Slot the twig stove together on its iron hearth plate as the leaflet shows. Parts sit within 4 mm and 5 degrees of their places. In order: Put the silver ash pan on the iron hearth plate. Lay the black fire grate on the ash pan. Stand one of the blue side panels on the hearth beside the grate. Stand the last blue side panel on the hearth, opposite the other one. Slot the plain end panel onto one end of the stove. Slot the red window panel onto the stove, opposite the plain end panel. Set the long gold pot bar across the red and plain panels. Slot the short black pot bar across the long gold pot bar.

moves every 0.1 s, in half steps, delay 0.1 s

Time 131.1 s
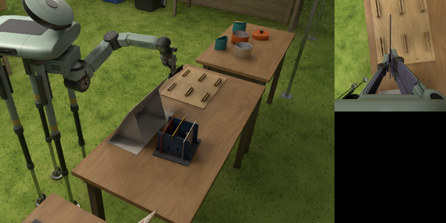C537 R518751689527589536579500439003e423713710

R529468398500530500500
R527474397500530500500
R524476394500532500500
R519480395498534499500
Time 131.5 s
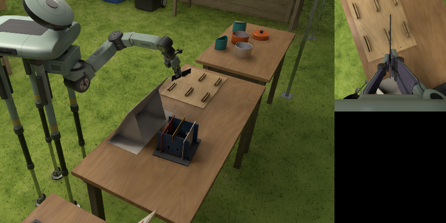C537 R524744667534589529563501423003e432709702

R515482390499534498500
R512484393501532498500
R506486391500534500500
R502490390498534499500
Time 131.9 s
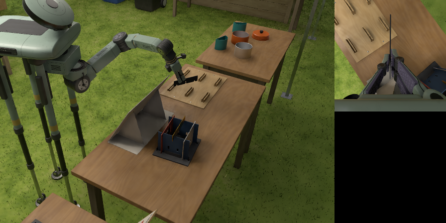C537 R528739640541589518539501408003e442707691

R498492389498534499500
R496494391500534500500
R489494391501534498500e532508459
R483496389499536498500e530508459
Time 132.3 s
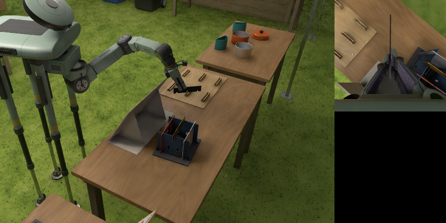C537 R527738619544589508517500402003e448707684

R480498393498536499500e528506458
R477498392500534500500
R472500394500532500500
R468504393498534499500
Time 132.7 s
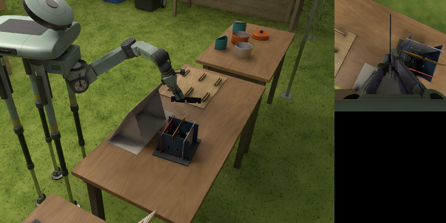C537 R523737595545589496491500400003e454708674

R467516397498534499500
R472528409498530499500
R479538434498522499500
R489540464500512500500
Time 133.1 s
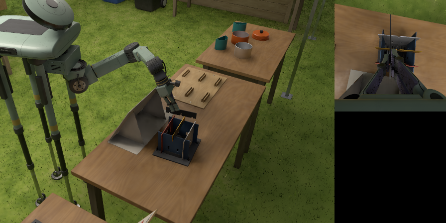C537 R516741573543589485467500406003e459710664

R494526484500506500500
R499508498
R499500502
hold
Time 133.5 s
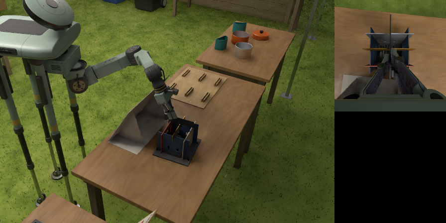C537 R515747568542589482461500408003e461713662

R500502500
R501510502
R503518503
R503522503
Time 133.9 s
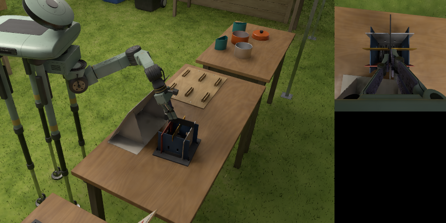C537 R515748568542589482461500408003e461714663

R502522501
R500522500
R498522499
R500522500
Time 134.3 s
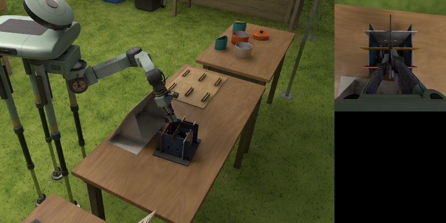C537 R515753568542589482461500408003e461715663

R500520500
R500520500
R500518500
R500510500
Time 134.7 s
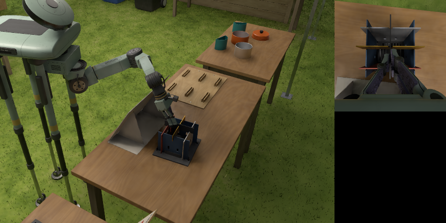C537 R515758568542589482461500408003e462718664

hold
hold
R500502500500500500513
hold
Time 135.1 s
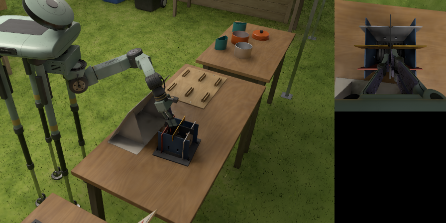C537 R515759568542589482461500408003e462718664

hold
hold
hold
hold
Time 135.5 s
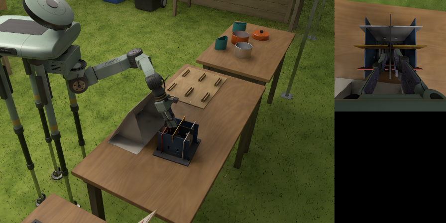C537 R515759568542589482461500408019e462718664

R498486501
R496460501
R484438506500500500540
R465428515500500500540
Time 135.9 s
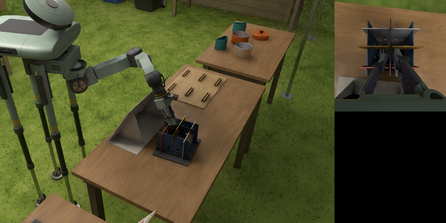C537 R513751569542589482461500408020e461714664

R450430521500500500540
R443434525e478472525
R448448523500500500500
R460462516
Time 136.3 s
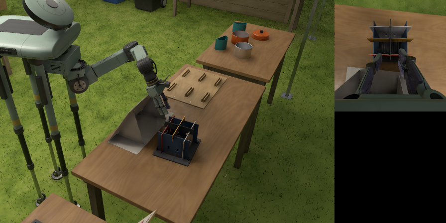C537 R503738573542589482461500408046e457709668

R474474509
R491490504
hold
hold
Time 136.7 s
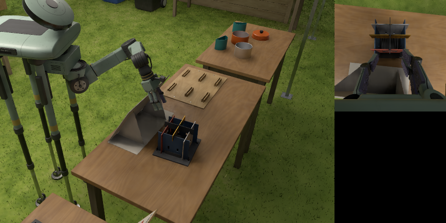C537 R499734575542589482461500408060e455706670

hold
hold
hold
hold
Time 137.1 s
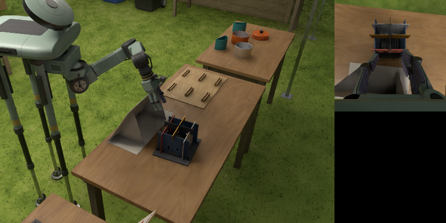C537 R499734575542589482461500408060e455706670

hold
hold
hold
hold
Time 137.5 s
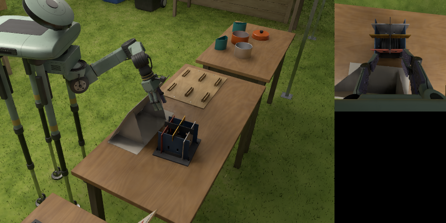C537 R499734575542589482461500408060e455706670

done
